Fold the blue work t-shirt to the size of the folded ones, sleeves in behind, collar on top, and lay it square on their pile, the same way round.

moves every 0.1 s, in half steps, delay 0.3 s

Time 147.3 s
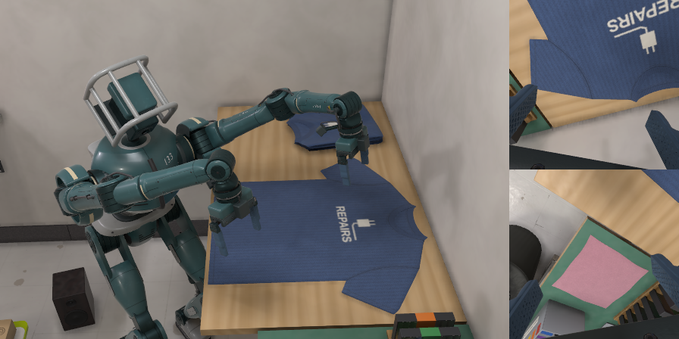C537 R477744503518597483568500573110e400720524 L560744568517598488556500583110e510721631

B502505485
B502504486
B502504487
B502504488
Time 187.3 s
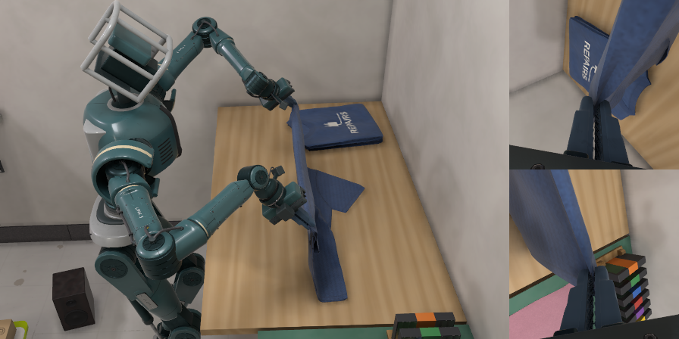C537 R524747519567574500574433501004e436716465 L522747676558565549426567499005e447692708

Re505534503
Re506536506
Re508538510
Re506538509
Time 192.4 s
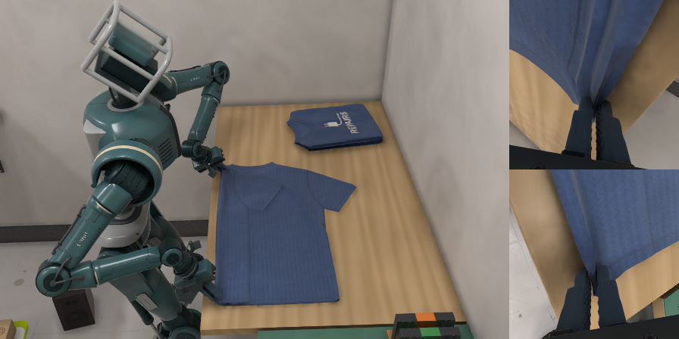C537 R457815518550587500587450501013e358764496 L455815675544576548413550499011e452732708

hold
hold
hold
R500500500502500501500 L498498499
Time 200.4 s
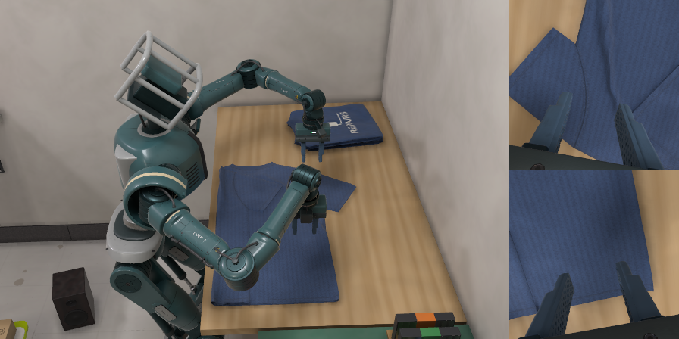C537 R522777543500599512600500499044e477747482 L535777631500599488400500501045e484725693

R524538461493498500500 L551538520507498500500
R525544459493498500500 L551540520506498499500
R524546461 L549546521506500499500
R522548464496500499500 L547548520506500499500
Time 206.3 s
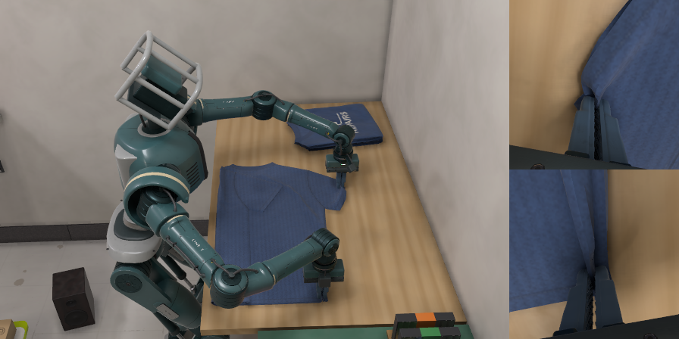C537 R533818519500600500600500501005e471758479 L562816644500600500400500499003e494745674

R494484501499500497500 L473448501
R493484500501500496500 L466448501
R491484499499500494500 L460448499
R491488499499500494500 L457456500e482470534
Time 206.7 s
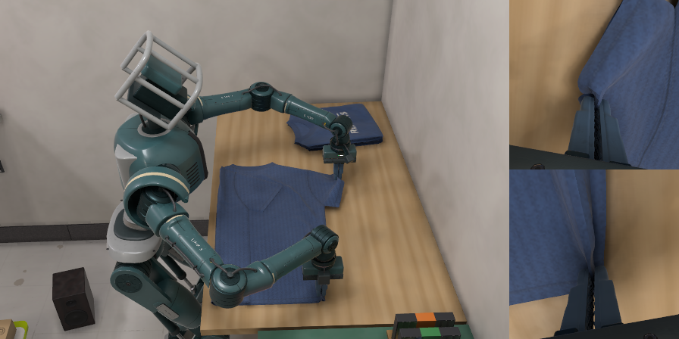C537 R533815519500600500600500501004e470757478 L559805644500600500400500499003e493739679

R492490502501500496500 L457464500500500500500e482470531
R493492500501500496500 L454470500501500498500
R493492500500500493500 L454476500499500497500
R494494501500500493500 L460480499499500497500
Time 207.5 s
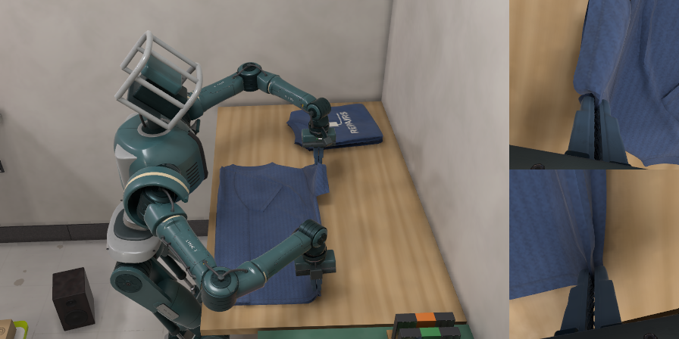C537 R529809519508600500600492501003e465755474 L540788644503600500400503499003e483728695

hold
hold
hold
hold
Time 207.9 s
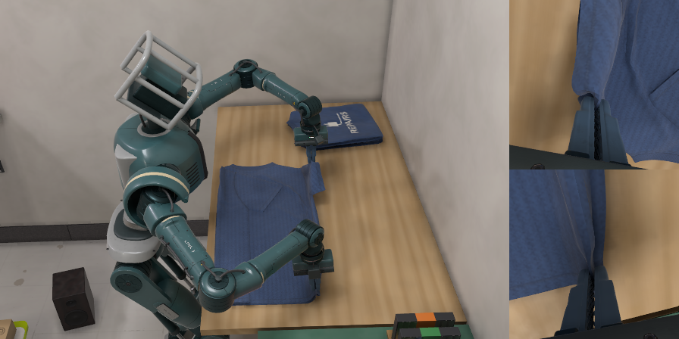C537 R529809519510599500599490501003e464754473 L535786644505600500400505499003e481727698

B499500500
B492500500
B479500500
B465500500
L496498499499500497500 B460500500
B466500500
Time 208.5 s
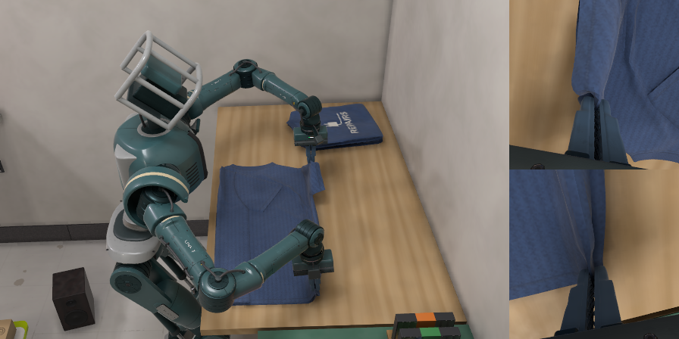C537 R528809519510600500600490501003e463754473 L534787644505600500400505499003e479727698

B482500500
L504502501
hold
hold
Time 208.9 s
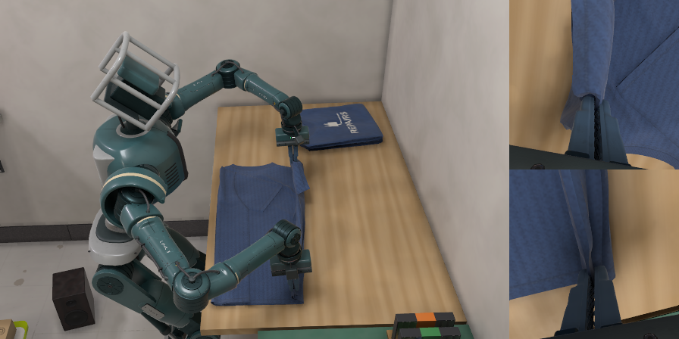C537 R512809519511599500599489501003e448754473 L518786643506600500400506499003e464727698

hold
hold
hold
hold
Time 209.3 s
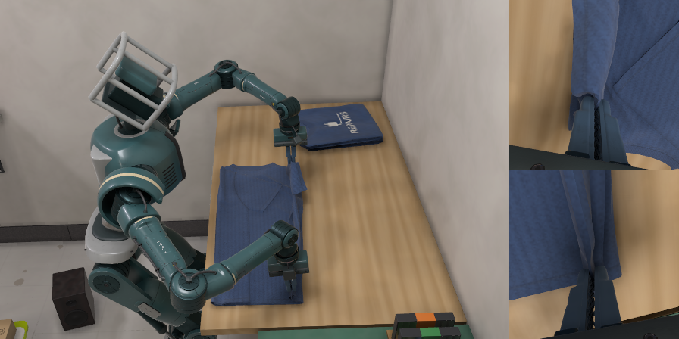C537 R511809519510599500599490501003e447755473 L518786644505600500400505499003e463727698

hold
hold
hold
hold
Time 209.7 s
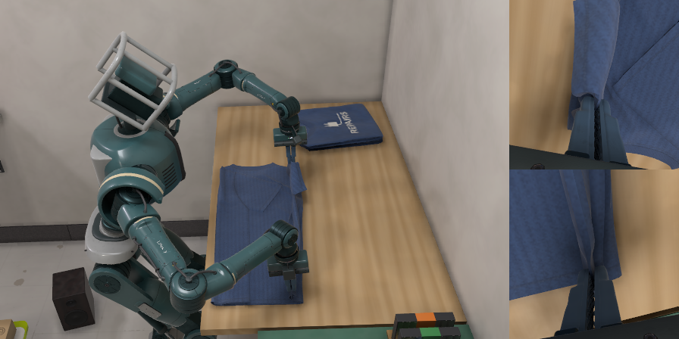C537 R511809519510599500599490501003e447754473 L518786644506600500400506499003e463727698

hold
hold
hold
hold
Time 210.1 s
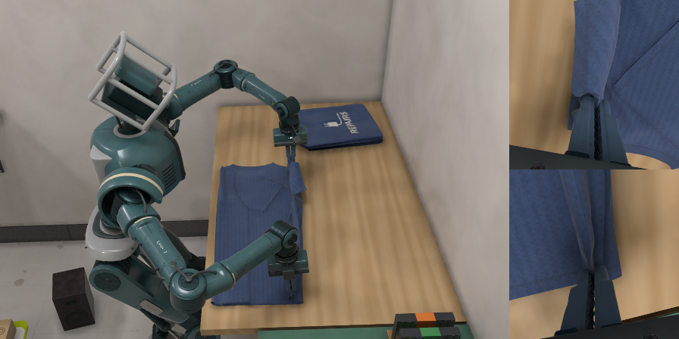C537 R511809519510599500599490501003e447754473 L518786644506600500400506499003e463727698

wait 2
R500500500499500497500 L490500501
R497502501501500496500 L481500499499500497500
R496502499502500494500 L473502501499500494500
R497502501500500493500 L467504499500500493500
R497504501498500492500 L461506500500500493500
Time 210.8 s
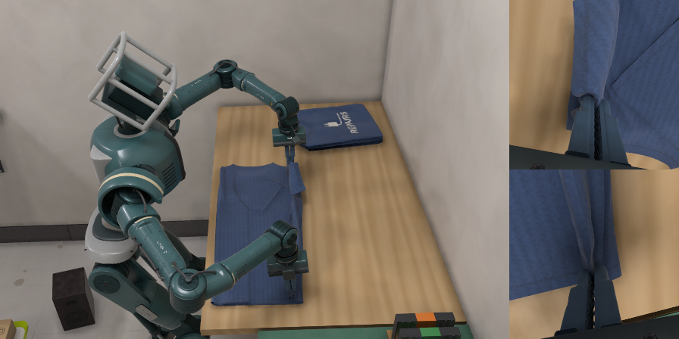C537 R511809519511599500599489501003e447754473 L517786644506600500400506499003e463727699

R496506499499500490500 L457508500500500493500
R496506499501500488500 L452512499500500493500
R496504499501500488500 L451514498501500491500
R494504501501500488500 L450516500499500490500
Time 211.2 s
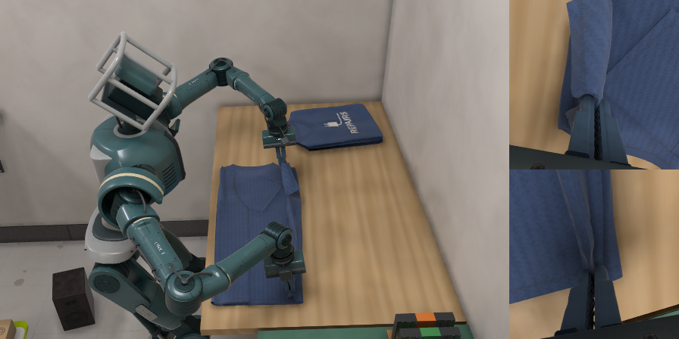C537 R511810519517599500599483501003e444755471 L509787644511599500401511499003e459728704

R494506501500500486500 L448520501501500488500
R494506501500500486500 L448526501499500487500
R496504499500500486500 L450532500499500487500
R496506499500502486500 L452538499501500488500e484512513
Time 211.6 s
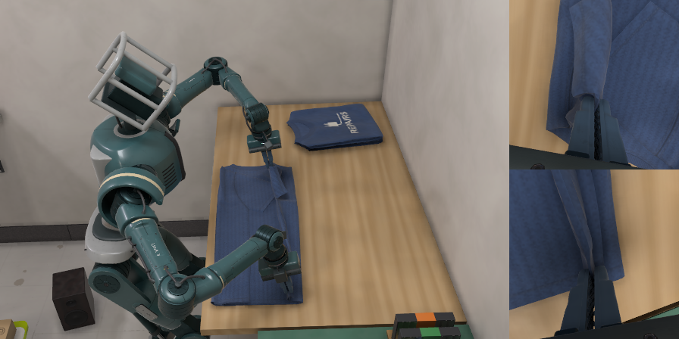C537 R509811519526597500597474501003e440754469 L498791643519598500402519499003e453729709

R496506499502502487500 L457540500501500488500
R496506499501500488500 L458540501501500488500
R496504499499500487500 L463540501499500490500
R496506499501500488500 L468538500500500493500
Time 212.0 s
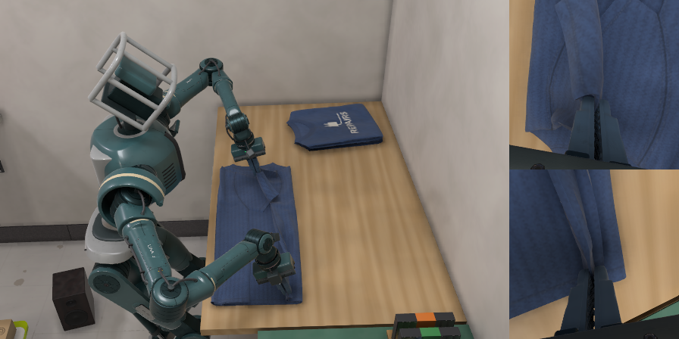C537 R508812519536593500593464501003e436755467 L487798643528596500404528499003e448732713

R496506502499500490500 L472536498501500496500
R497504501499500490500 L477534499501500496500
R497504501501498491500 L482530502
R498504499502500494500 L487524501499500497500
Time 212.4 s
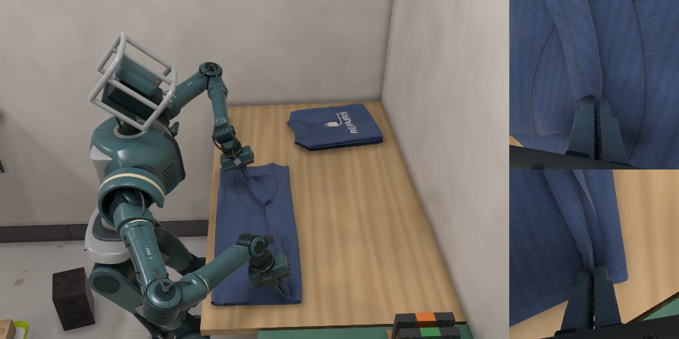C537 R507814519544590500590456500003e432755465 L479807643535594500406535499003e446737715

R500504500501500496500 L490520501
R500502500499500497500 L493512500
hold
R500500500 L500500500
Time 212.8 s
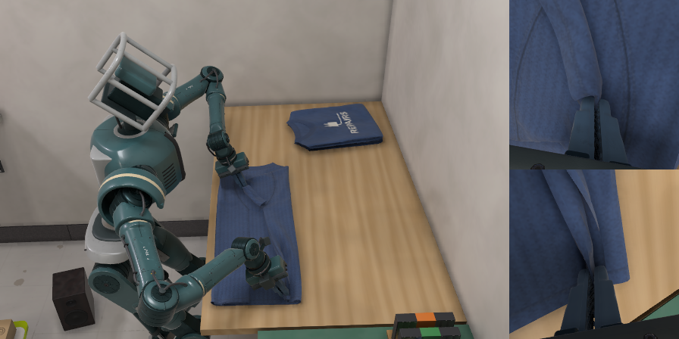C537 R507814519549587501587451501003e430755464 L476813643537593500407537499003e446741715

hold
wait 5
R500500500500500500540 L500500500500500500540
R500500500500500500540 L500500500500500500540
R500500500500500500536 L500500500500500500540
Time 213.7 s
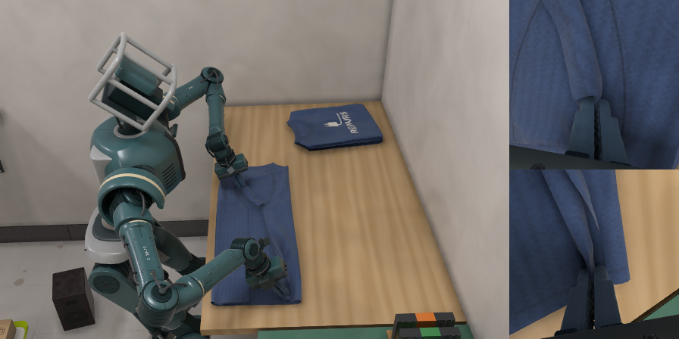C537 R507815519550587501587450501003e430755464 L475814643537593500407537499003e446742715

hold
hold
hold
hold
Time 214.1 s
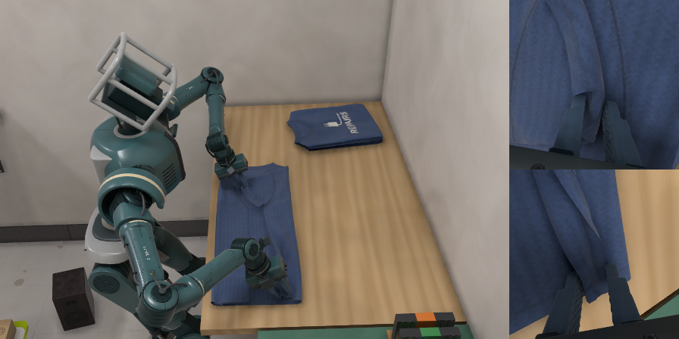C537 R507815519550587501587450501028e430755464 L475814643537593500407537499024e446742715

hold
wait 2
R496500499501500503500 L500498500
R491492499499500504500 L500494500499500504500
R490482501500500507500 L498490499501500510500
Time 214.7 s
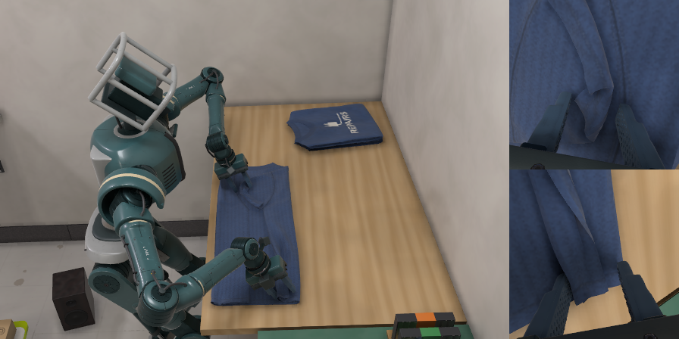C537 R507814519550586501586450501046e430755464 L475814643537593500407537499046e446742715

R490474501501500510500 L497486501501500510500
R489472498498500513500 L497482501501500513500
R489468498499500516500e506498502 L497478501500500517500e504476498
R490464501499500519500e517486504 L498472499499500519500e505472496
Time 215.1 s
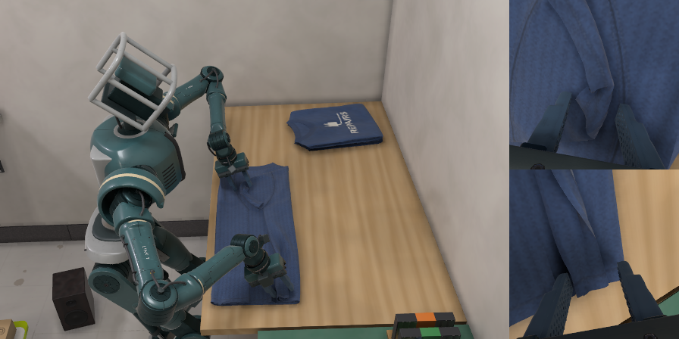C537 R505812519547588501588453501046e430754464 L475812643533594500406533499046e446741715

R488462499500500522500 L498466499500500522500
R489456502501500520500 L500462500500500522500
R486456503500500517500 L503456499499500519500
R486454507499498516500 L506452499500500514500
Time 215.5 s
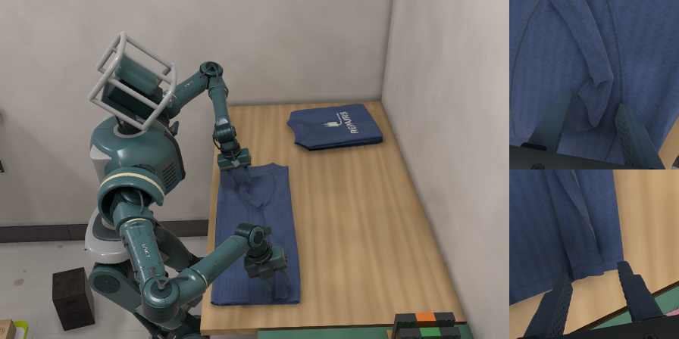C537 R503804519535594500594465501046e432752464 L474807643520598500402520499046e447737715

R484450513500500517500 L508452496499500512500
R482450519503500517500 L511450491497500508500
R483450525503500514500 L514448486497500505500
R482450531503500514500 L517448482497500505500
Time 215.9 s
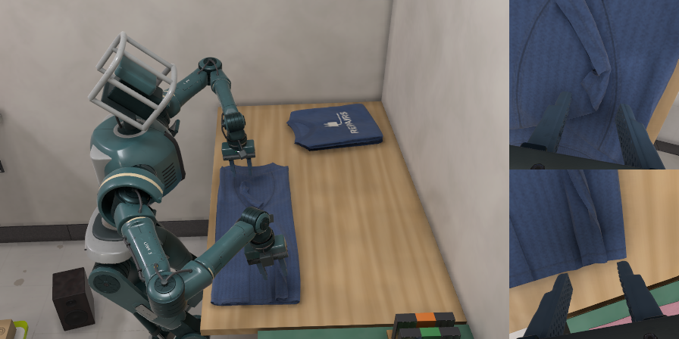C537 R500794520522598501598478501046e436749466 L475797643508600500400508499046e447732714

R481450538505500513500 L519450479497500505500e516474484
R481452543505500513500 L521450476495500504500e515472481
R481454543505500511500 L522450474494500501500
R481456545506500509500 L523450472494500501500
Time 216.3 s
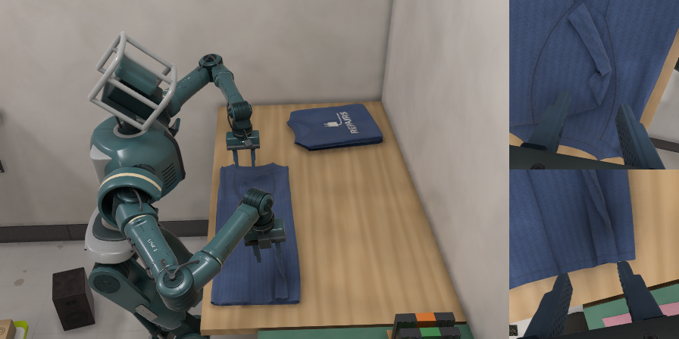C537 R496783527511599503599489501046e442747469 L478785640503600497400503499046e449728712

R482460548506498506500e532482521 L523454470493500503500
R483464547506498506500e527468518 L523458470493500503500
R484466545507500504500e524468518 L522462471494500501500
R486468542505500503500e524480518 L521464473494500501500
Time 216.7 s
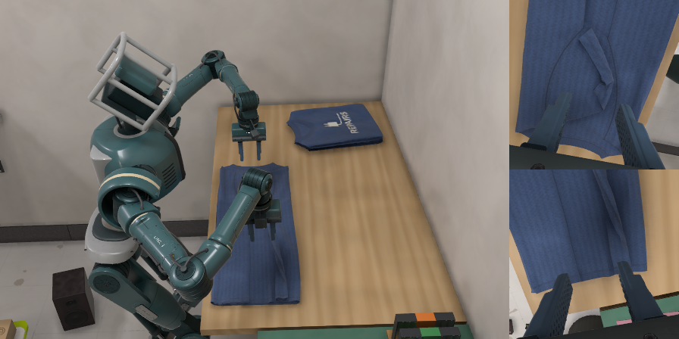C537 R491772536503600508600497501046e450744473 L483774634501600493400501499046e453722708

R487474537505500503500e521488519 L518468476496500499500e508490491
R489478534e516488516 L516474480496500499500e510492485
R491482528504500501500e510486509 L514478483496500499500
R495488518e506486506 L511484488
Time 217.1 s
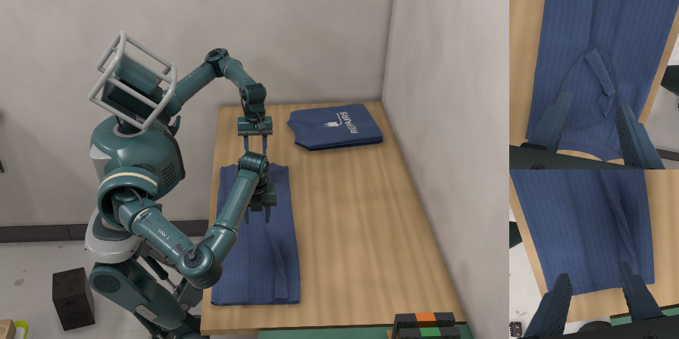C537 R488765546500599511600500501046e455739478 L488766627500599489400500499046e457718703

R497496508
L501500498
hold
R500500500
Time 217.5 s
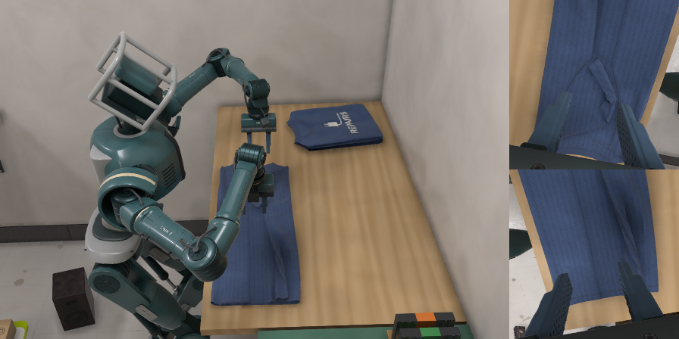C537 R486762551500599514600500501046e458736480 L490762624500599486400500499046e459717700

R501502498500500500460 L499502502500500500460
R505506496500500500460 L498506503500500500460
R509512490498500499460 L494514508502500501460
R516520484496500499465 L493522514504500501465
R521528480 L490530518504500501500
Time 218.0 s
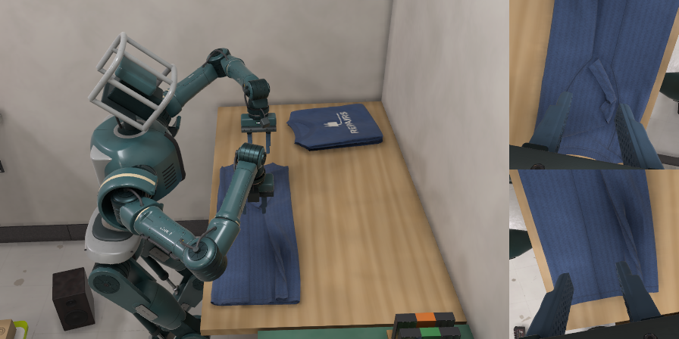C537 R486762551500599514600500501039e458736480 L490762624500599486400500499040e459717700

R524536475494500501500 L487538520506500499500
R526546472493500500500 L486546524507500500500
R528552469493500500500 L484554528507500500500
R531558468493500500500 L484560528507500500500e489520519
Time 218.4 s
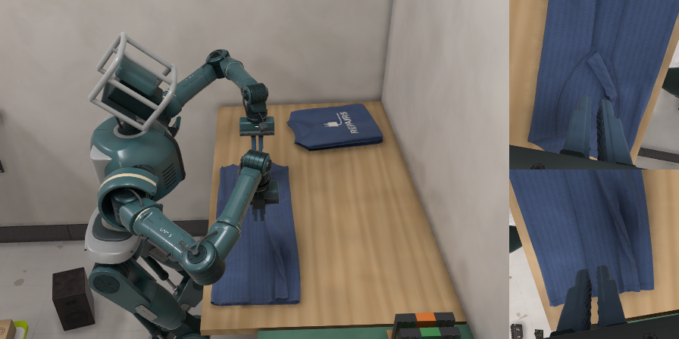C537 R490767547500599511600500501003e457738479 L489768627500599489400500499004e458719702

R531562468493500500500 L481564528507500500500e489518517
R530568467494500498500 L481568528507500500500
R527570470494500498500 L483570525506500502500
R525570474 L484568523504500501500
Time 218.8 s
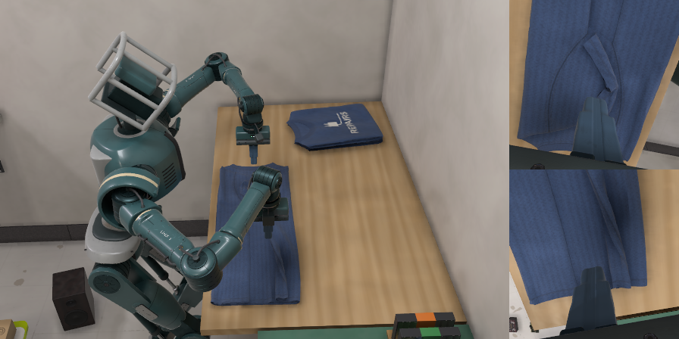C537 R497779541499600506600501501000e456742478 L485780633500600495400500499000e456723705

R523570477496500499500 L485568522503500499500
R517570478 L485568519503500499500
R514564483498500499500 L487564515
R512560486 L489558512e497518505
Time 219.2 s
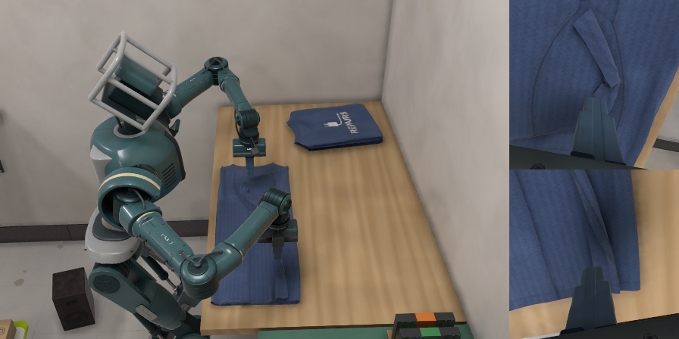C537 R503795534500600502600500501000e454747477 L481795639500600499400500499000e454729709

R509554490 L491552510
R507546493 L492544509
R503540495 L494538506
R502528497 L498526503
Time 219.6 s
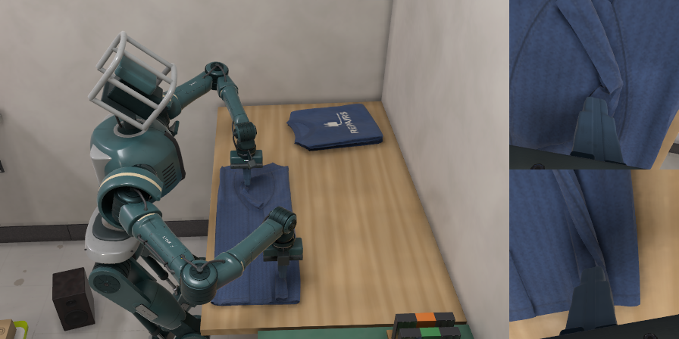C537 R506808530500600500600500501000e453752477 L479809642500600500400500499000e452735710

R501518498 L499516502
R500512500 L499510502
hold
hold
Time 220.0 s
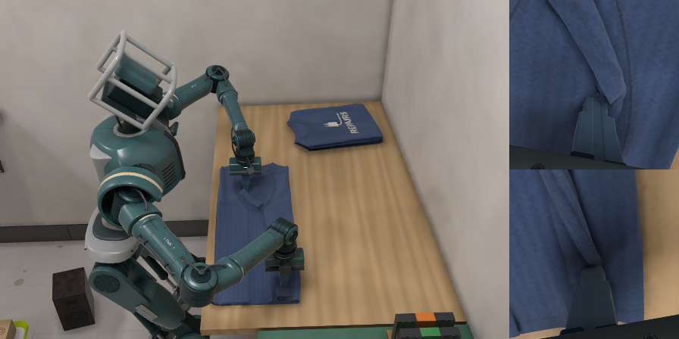C537 R507816529500600500600500501000e453755478 L478816643500600500400500499000e452738711

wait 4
L496502499
R496502499 L493502500
R490502501 L488502499502500501500
R488502499 L487502498
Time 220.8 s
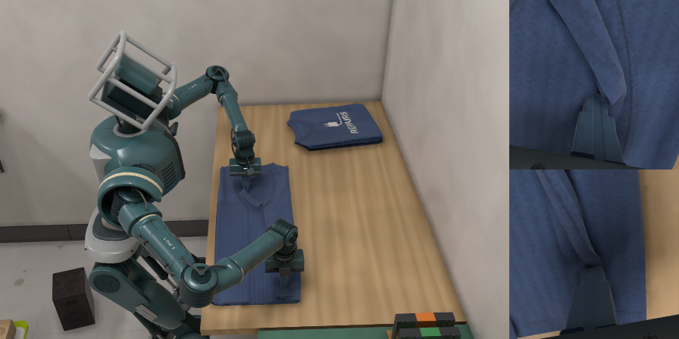C537 R507817529500600500600500501000e453755478 L478817643500600499400500499000e452739711

R486502500 L483502496
R483502500 L481502497
R478502500 L475502498
R474504499 L473504497
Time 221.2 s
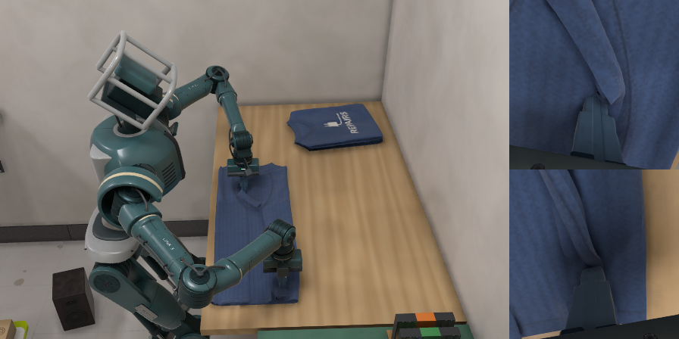C537 R505817529500600500600500501000e452755477 L475817643500600500400500499000e452739711

R469504499 L469504496
R465502498 L465502495
R464502500 L463500494
R465498498 L465498495
